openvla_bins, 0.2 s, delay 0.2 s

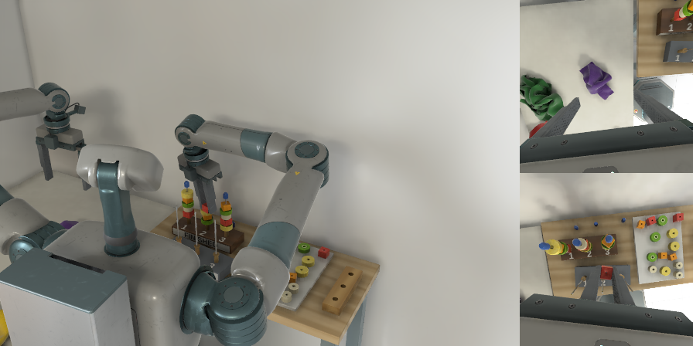R -150 96 1699, 12 80 59, 73 33 -60, 25. L -563 21 1720, -1 87 49, 92 20 -35, 128. Base. Camera 1090, 1 -87 -49

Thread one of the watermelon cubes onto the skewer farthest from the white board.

102 120 126 129 119 122 46 128 128 128 128 128 128 255 128 128 128
